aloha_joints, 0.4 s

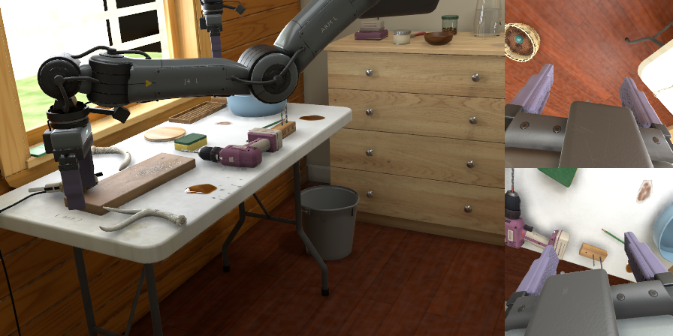R joints -32 104 15 102 -71 8 109, 384 -539 1027, 0 0 -100, 0 -100 0, 94. L joints 45 10 12 56 -9 -102 -7, 644 400 963, 0 0 -100, 0 -100 0, 94. Torso joints 659. Base. Camera 387 1431 1362, -4 -94 -35, -100 7 -7
[0.783, 0.176, 0.217, 0.980, -0.151, -1.780, -0.129, 1.00, -0.555, 1.816, 0.264, 1.776, -1.231, 0.143, 1.900, 1.00, 0.659, 0.000, 0.000, 0.000]

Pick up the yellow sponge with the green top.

[0.784, 0.175, 0.217, 0.980, -0.151, -1.781, -0.129, 1.00, -0.483, 1.773, 0.192, 1.733, -1.231, 0.122, 1.834, 1.00, 0.658, 0.000, 0.000, 0.000]
